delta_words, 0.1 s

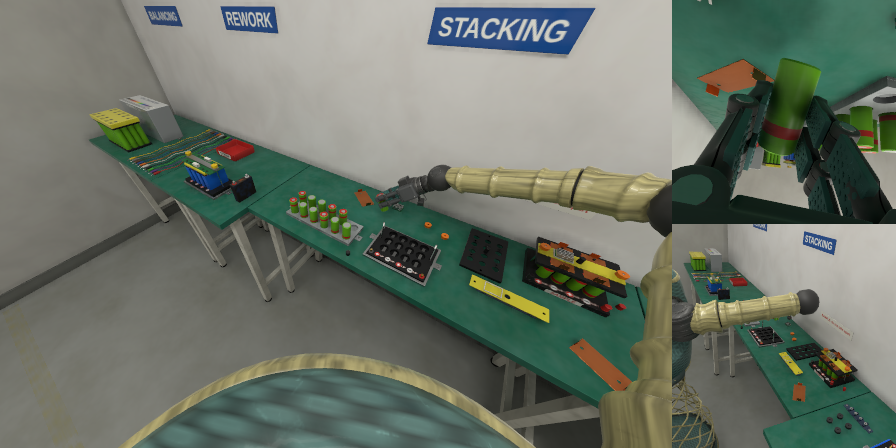R 192 564 718, -69 65 33, -51 -11 -85, 31. Camera 645, 0 70 71, 100 0 0

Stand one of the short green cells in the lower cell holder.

R left 2 up 2 near 2 tipaway 7 ccw 1 tipleft 8 close 9
